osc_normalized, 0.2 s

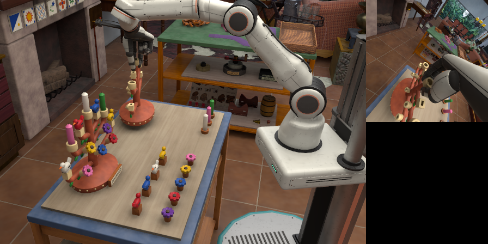R 641 -423 284, 0 0 -100, -35 -94 0, 17, tips 21 47 176, 34 85 177, 8 87 178, -14 61 79, -31 60 72. Base. Camera 668 1028 879, -14 -84 -52, -99 15 3

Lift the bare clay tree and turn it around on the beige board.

[-0.009, 0.006, 0.001, 0.008, 0.005, 0.298, 0.96, 0.000, 0.000, 0.000, 0.000, 0.000, 0.000, 0.000, 0.000, 0.000, 0.000, 0.000, 0.000, 0.000, 0.000, 0.000, 0.000, 0.000, 0.000]
